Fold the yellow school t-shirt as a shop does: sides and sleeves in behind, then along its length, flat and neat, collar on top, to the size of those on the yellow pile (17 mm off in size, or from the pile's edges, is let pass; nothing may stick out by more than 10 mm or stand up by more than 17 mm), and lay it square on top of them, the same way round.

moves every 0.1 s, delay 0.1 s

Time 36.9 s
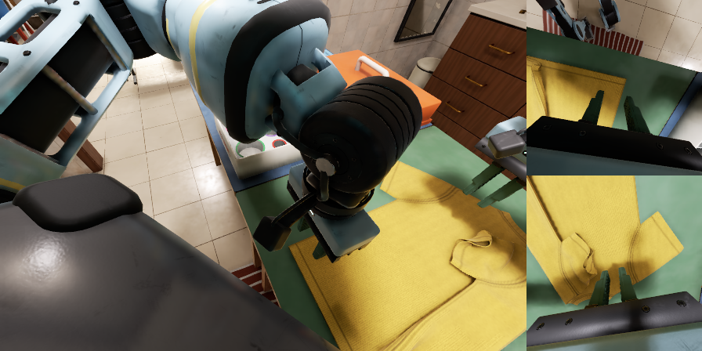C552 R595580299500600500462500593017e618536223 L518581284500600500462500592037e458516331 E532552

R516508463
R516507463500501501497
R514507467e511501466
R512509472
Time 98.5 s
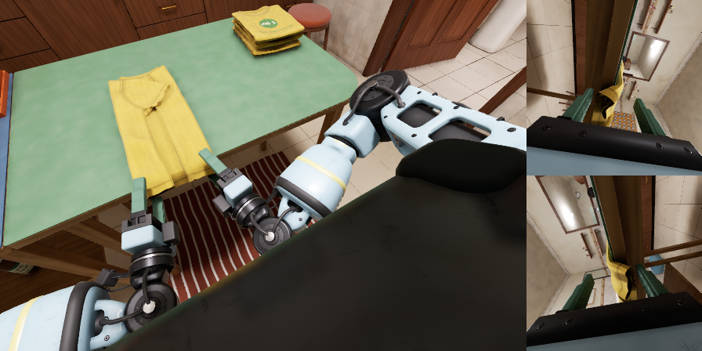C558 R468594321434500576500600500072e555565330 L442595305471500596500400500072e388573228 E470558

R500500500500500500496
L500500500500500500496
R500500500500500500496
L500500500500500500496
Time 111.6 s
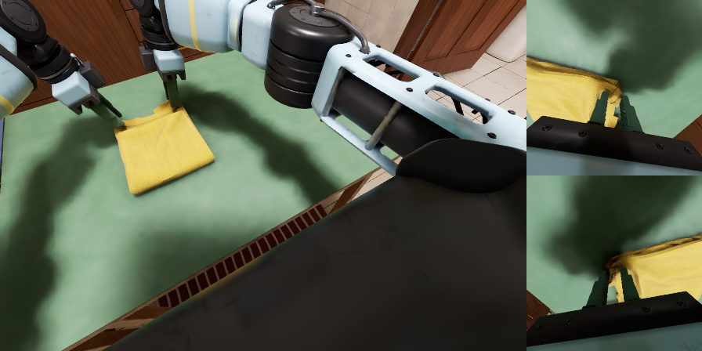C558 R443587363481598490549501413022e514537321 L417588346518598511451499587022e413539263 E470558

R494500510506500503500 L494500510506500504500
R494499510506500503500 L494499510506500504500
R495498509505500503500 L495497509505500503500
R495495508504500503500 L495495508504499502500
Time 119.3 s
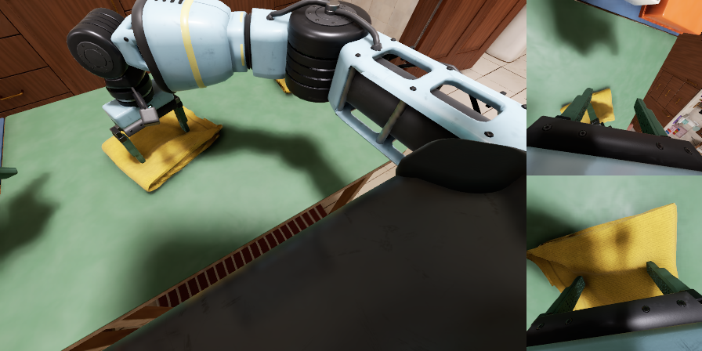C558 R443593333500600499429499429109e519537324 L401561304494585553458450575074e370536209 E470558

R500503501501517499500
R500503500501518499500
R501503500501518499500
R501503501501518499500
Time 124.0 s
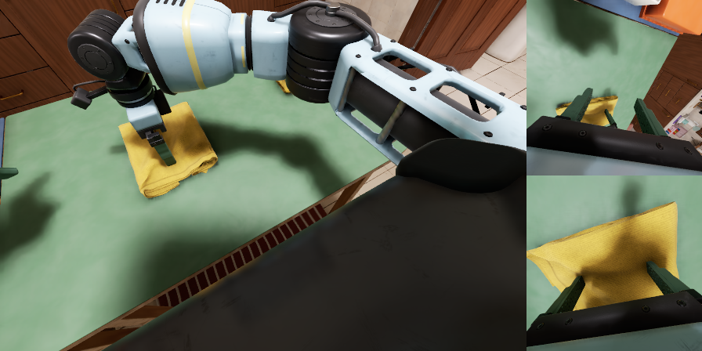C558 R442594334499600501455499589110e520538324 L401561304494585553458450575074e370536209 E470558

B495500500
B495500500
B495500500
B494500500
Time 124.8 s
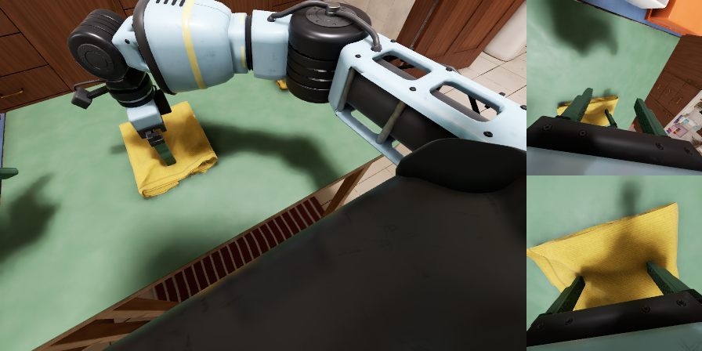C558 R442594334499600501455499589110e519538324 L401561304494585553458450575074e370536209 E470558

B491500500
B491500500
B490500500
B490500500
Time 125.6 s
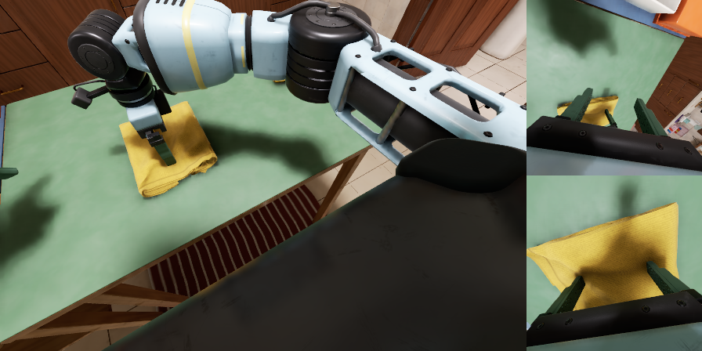C558 R442593334499600501455499589110e520538324 L401561304494585553458450575074e370536209 E470558

B490500500
B490500500
B490500500
B490500500
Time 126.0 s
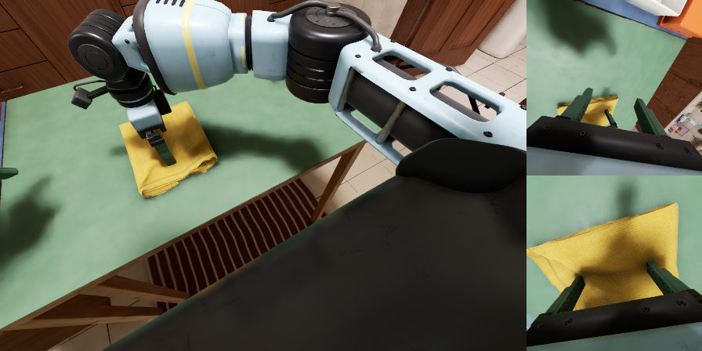C558 R442594334499600501455499589110e520538324 L401561304494585553458450575074e370536209 E470558

B490500500
B490500500
B490500500
B491500500
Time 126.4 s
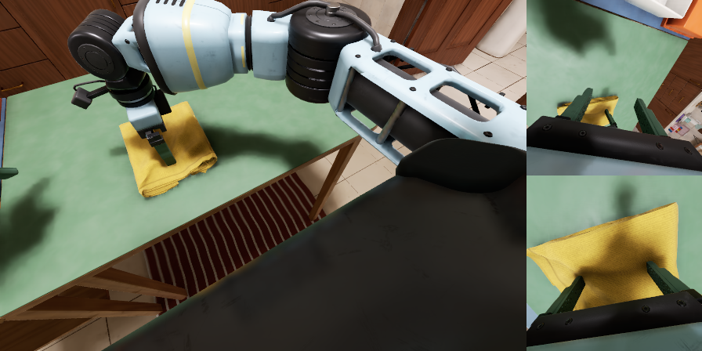C558 R442594334499600501455499589110e520538324 L401561304494585553458450575074e370536209 E470558

B492500500
B493500500
B493500500
B493500500
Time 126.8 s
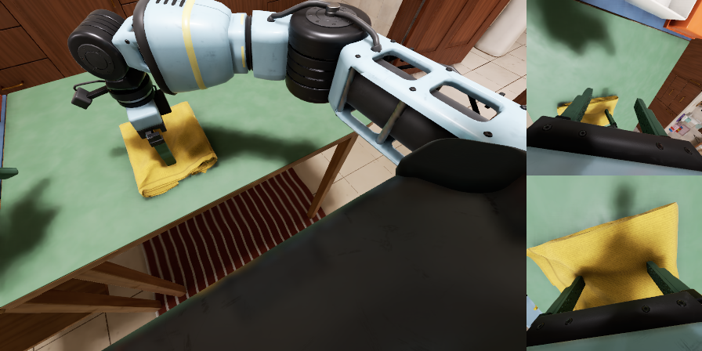C558 R442594334499600501455499589110e519538324 L401561304494585553458450575074e370536209 E470558

B494500500
B495500500
B496500500
B496500500
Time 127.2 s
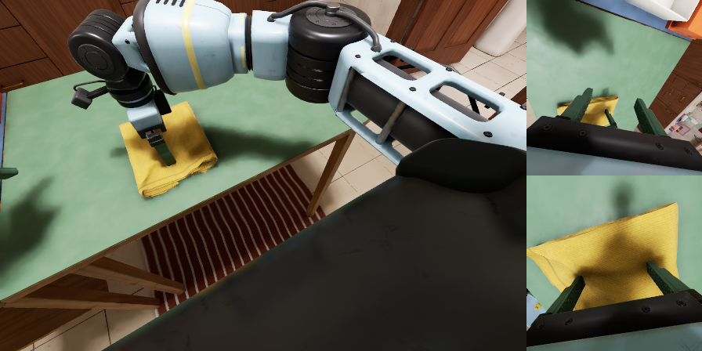C558 R442594334499600501455499589110e519538324 L401561304494585553458450575074e370536209 E470558

B497500500
B498500500
hold
B498500500
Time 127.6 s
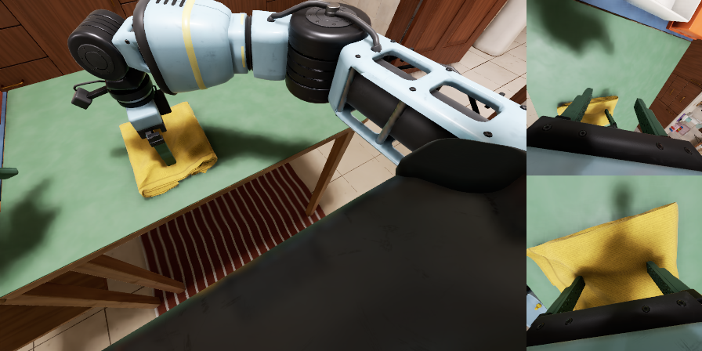C558 R442594334499600501455499589110e519538324 L401561304494585553458450575074e370536209 E470558

B490500500
B476500500
B462501500
B454501500
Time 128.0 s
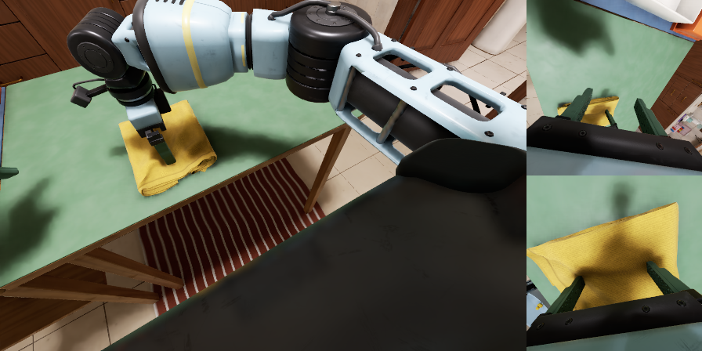C558 R442593334499600501455499590110e520537323 L401562304494585553458450576074e371536208 E470558

B455500499
B465500499
B482500500
hold
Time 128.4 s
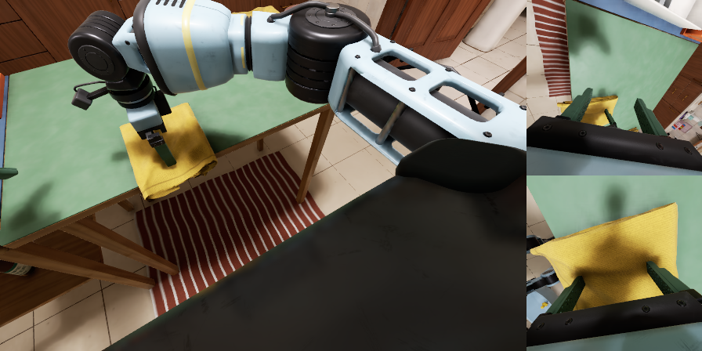C557 R442593334499600501455499589110e519538325 L400561304494584553458449575074e370536210 E470558

hold
hold
hold
hold
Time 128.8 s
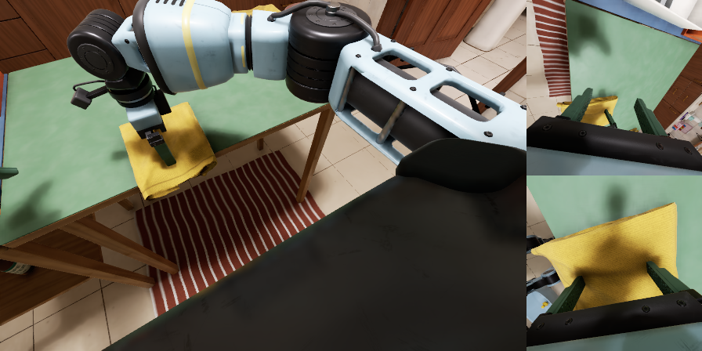C558 R442593334500600501455499589110e519538324 L401561304494585553458450575074e370536209 E470558

hold
R500500501500500500500
R500500500
hold
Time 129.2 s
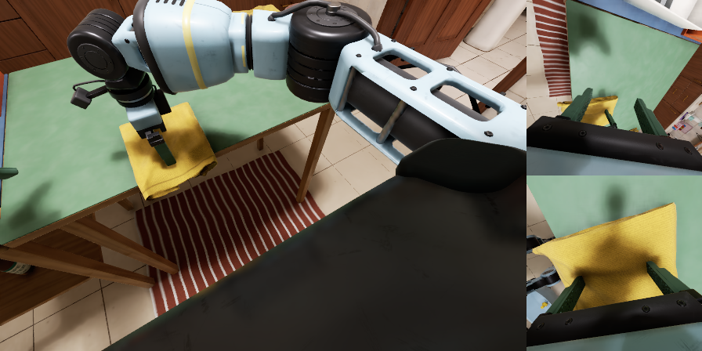C558 R442593334499600501455499589110e520537324 L401561304494585553458450575074e370536209 E470558

hold
hold
R500495500
R500486500
R500472500
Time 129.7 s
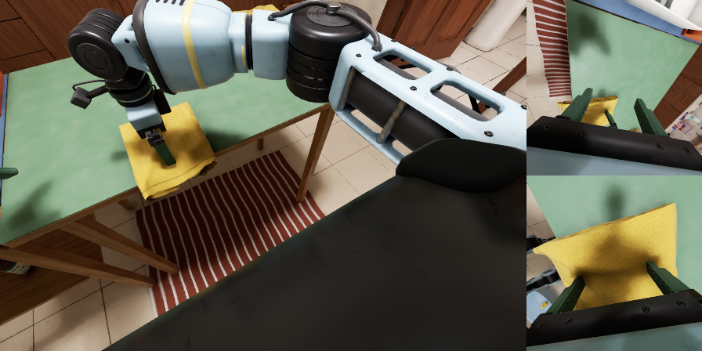C558 R442592334499600501455499589110e520536324 L401561304494585553458450575074e370536209 E470558

R500464500
R501475500500497500500
R502490501500493500500
R503497502500492500500
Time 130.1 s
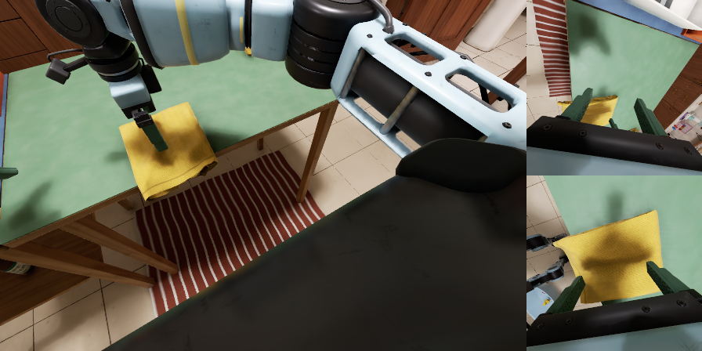C558 R443580334499600501452499588110e520531324 L401561304494585553458450575074e370536209 E470558

R503498501500492500500
R504498501500491500500
R504497501500490499500
R504497501500490499500
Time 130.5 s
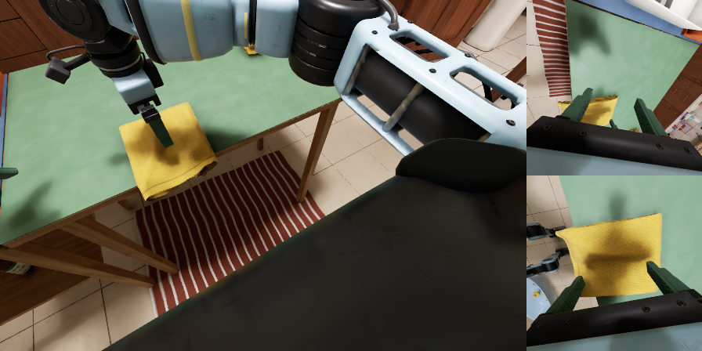C558 R444579334499600501441499581110e521531325 L401561304494585553458450575074e370536209 E470558

R504497501500490500497e504495502
R505497501499489500500
R505497501499489500500
R504498500500489500500
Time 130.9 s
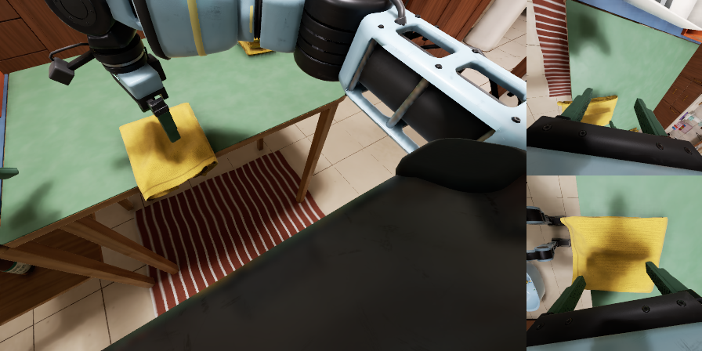C558 R446578335500600500428500570107e523530326 L401561304494585553458450575074e370536209 E470558

R505497501500488500500
R506497501500487500500
R506497501500487500497
R505497501500487500500
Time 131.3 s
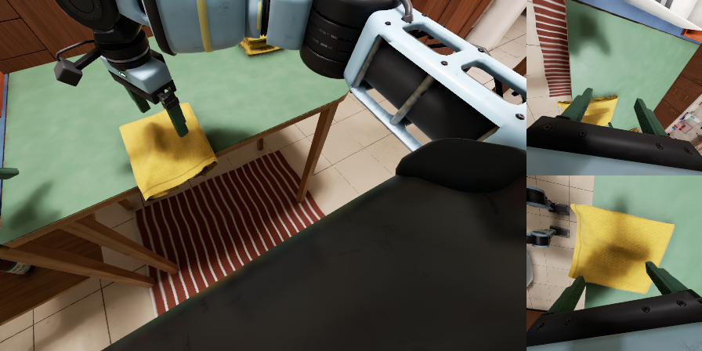C558 R449577335499600500416499555107e526530327 L401561304494585553458450575074e370536209 E470558

R505497501500487500500
R506498501500486499500
R507498501499486499500
R507498501499486500500
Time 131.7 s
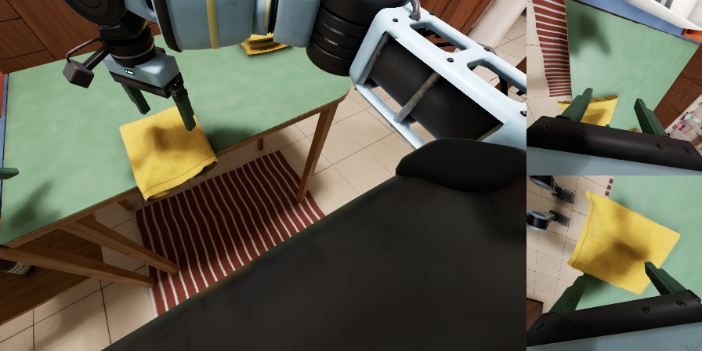C558 R451576335500600500407500536104e528530328 L401561304494585553458450575074e370536209 E470558

R507498501500485500497e508497503
R507498501500484500500e507497503
R507499501500484500500e508499503
R507499501500485500500e507500503
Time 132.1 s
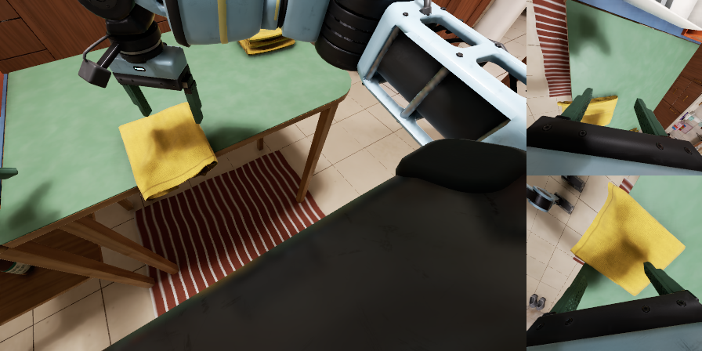C558 R454574336500600500401500513101e531528329 L401561304494585553458450575074e371536209 E470558

R508499501500484500500e507500503
R509500500500483500500e507499503
R509500501500483500497
R510501502500484499500
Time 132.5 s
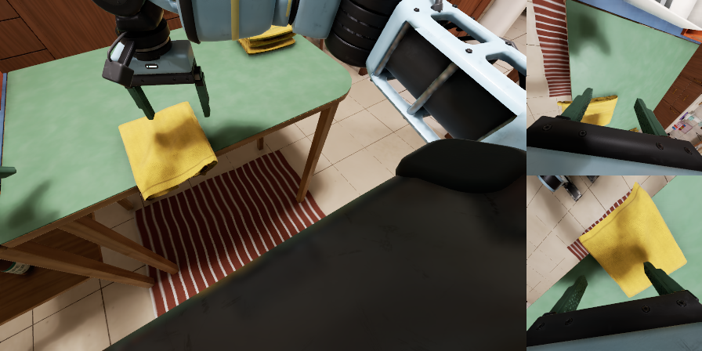C558 R458574336500600500401500488101e535529331 L401561304494585553458450575074e370536209 E470558

R510501501499483499500
R511500501499483500500
R511500501500483500497
R512500501500482500500
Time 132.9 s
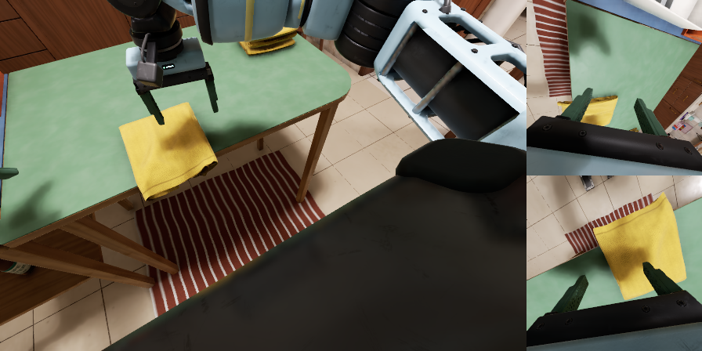C558 R463574337500600500407500463095e540530332 L401561304494585553458450575074e370536209 E470558

R511500501500482500500
R511500501500482500500
R511500500500482500500
R510500499500482500500e511498502
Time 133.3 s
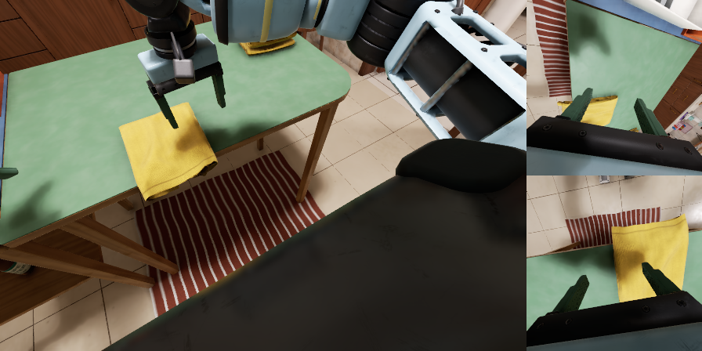C558 R468574337500600500421500438095e545530334 L401561304494585553458450575074e370536209 E470558

R510500499500482500497
R509499499500482500500
R508500498499482500500
R506500498500482500500
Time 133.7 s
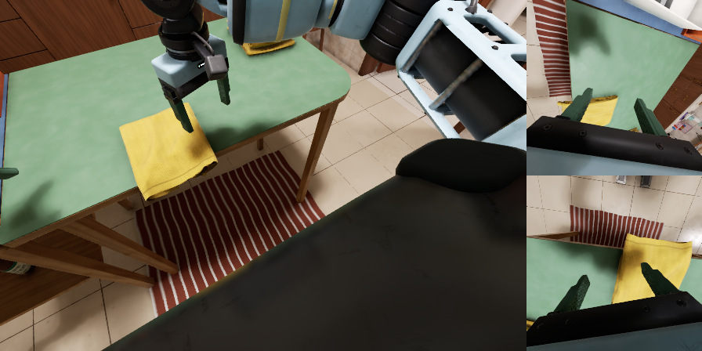C558 R472574336500600501442500419092e549530334 L401561304494585553458450575074e370536209 E470558

R505500497502483500500 L501500500
R504500496507485501500 L505502501502500501500
R504501496511486502497 L510504503503500502500
R504501497512487503500 L513506504504500502500
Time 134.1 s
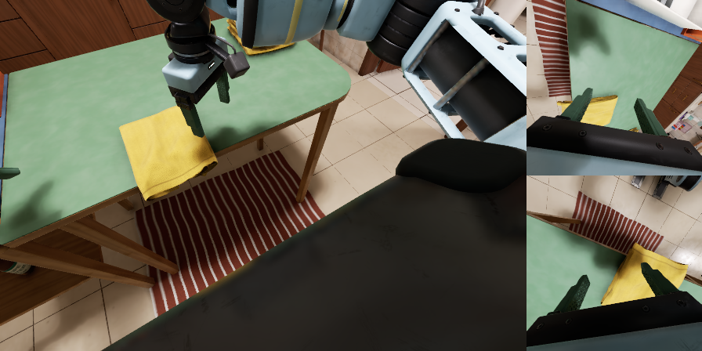C558 R474575335498600508464506407092e552530335 L402562305493584554458448575074e371537210 E470558

R503501497512487503500e511495501 L514506504505500503500
R503502496512487502500 L515506504505500503500
R504502495512487502500 L516506504505500503500
R503501496512487503500 L518507504506500503500
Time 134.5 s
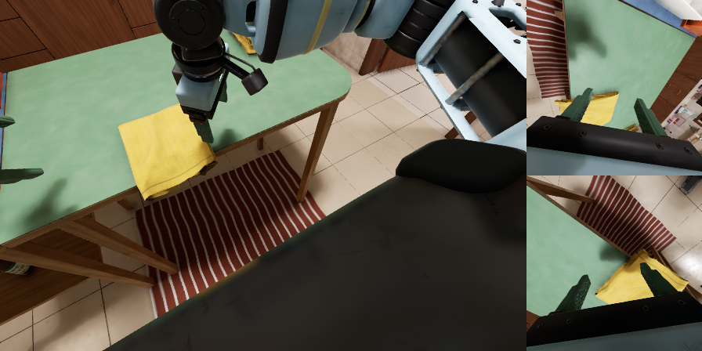C558 R476574333491596525483524404089e557528335 L409564306490579560460441570074e371539212 E470558

R503503497512488503500 L518509504506500503500
R503503496511488503500 L518508504506500504500
R503503495511487503500 L518509503507500504500
R503503496511488503500 L517510502507500504500e504507508
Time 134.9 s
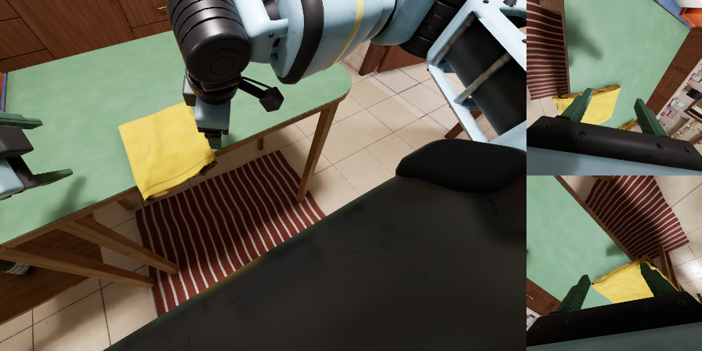C558 R477575331480590540500540409089e561529335 L417567308486572567464433565074e373542216 E470558

R503504496511488502500 L517510502507500504500e504507508
R503504496511488502500 L515510500507500505500
R503504496511488503497 L514511499508500505503
R503503496511489503500 L512510497508500504500
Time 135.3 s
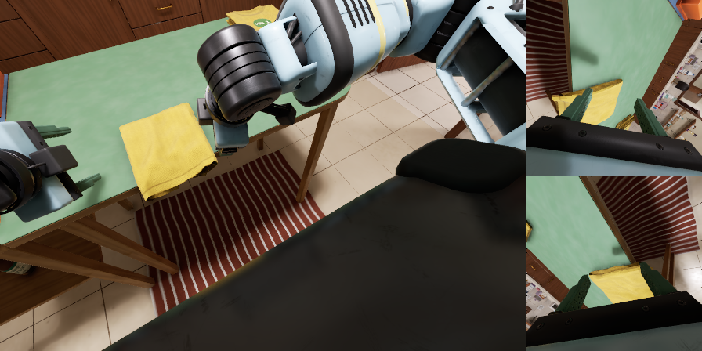C558 R478578330469581550514556418089e566531335 L424573308481563575469424556074e375548219 E470558

R503503495511489502500 L510510496508500505500
R502504495511489502500 L508511494508500505500
R502505496511491503500 L507511493509500505500
R502504495511494505500 L507511492509500505500
